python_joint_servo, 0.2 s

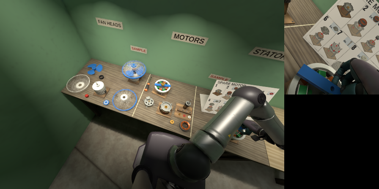R joints 30 78 -56 80 -79 -83 47, 406 -411 107, 0 0 -100, 93 37 0, 8, tips 17 31 106, 18 64 108, 6 45 63, -10 43 56, -22 42 50. Torso joints 823. Base. Camera 7 174 874, 49 17 -85, 33 -94 0
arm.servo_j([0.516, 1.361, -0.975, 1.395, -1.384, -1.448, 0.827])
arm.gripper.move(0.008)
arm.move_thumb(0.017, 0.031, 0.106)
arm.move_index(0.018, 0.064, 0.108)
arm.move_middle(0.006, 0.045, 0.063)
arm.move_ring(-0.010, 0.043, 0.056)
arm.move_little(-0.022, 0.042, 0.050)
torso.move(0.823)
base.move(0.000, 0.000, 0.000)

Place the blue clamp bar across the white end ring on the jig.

arm.servo_j([0.512, 1.362, -0.972, 1.399, -1.379, -1.440, 0.832])
arm.gripper.move(0.000)
arm.move_thumb(0.018, 0.036, 0.104)
arm.move_index(0.019, 0.057, 0.104)
